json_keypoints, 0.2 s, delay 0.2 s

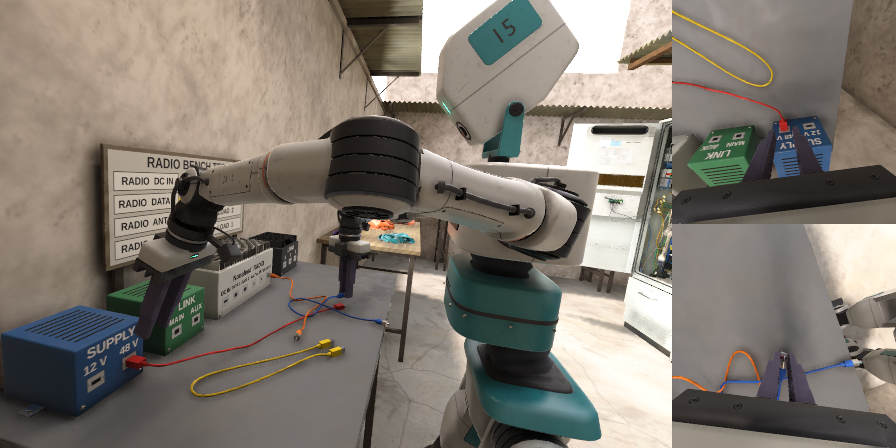R 405 -182 49, -1 -3 -100, -85 53 0, 14. L 641 320 122, 38 -1 -92, 1 100 -1, 31. Base. Camera 230 774 397, 22 -96 -14, -97 -24 8
{"right": {"points": [406.6, -178.3, 169.1, 419.2, -190.8, 49.2, 390.7, -173.1, 49.1]}, "left": {"points": [595.8, 321.5, 233.3, 641.6, 345.2, 122.1, 641.2, 294.5, 122.6]}, "base": [0.0, 0.0, 0.000]}

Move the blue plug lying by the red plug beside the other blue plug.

{"right": {"points": [368.0, -111.9, 170.5, 367.9, -122.4, 50.6, 359.9, -104.0, 50.6]}, "left": {"points": [595.9, 321.6, 233.1, 641.7, 345.4, 121.8, 641.2, 294.6, 122.4]}, "base": [0.2, 0.0, 0.000]}
